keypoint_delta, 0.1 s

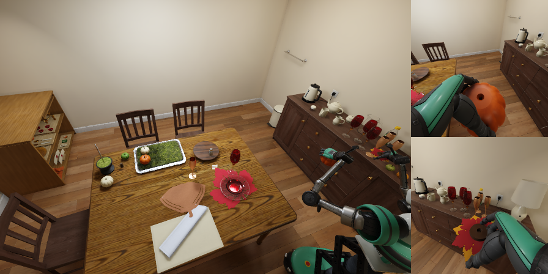R 1386 1011 949, -8 83 55, 89 -19 42, 61, tips 14 -5 125, 15 97 126, 6 45 63, -10 43 56, -22 42 51. L 956 984 893, 48 84 23, 44 -1 -90, 96, tips 15 19 119, 21 -107 124, 4 -108 125, -13 -105 122, -27 -100 105. Base. Camera 1414, 3 68 73, 100 -5 0

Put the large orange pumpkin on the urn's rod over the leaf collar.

R500500499513496507487502494t500509502i499490501m500500500r500499500l500500500 L500499499t497490502i499505502m501507501r501505501l500499499 B515486508
